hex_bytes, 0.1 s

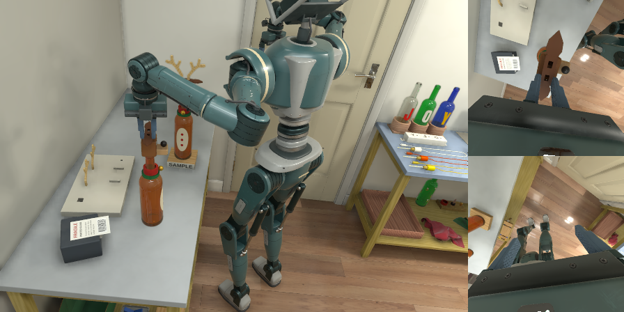R 220 518 1495, 0 100 0, 76 0 66, 110. L -190 546 831, -1 100 9, 99 -1 15, 21. Base. Camera 926, 7 58 81, 99 -11 0

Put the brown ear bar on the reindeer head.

8008008008008008000008067FE81B800800800FFF800800800
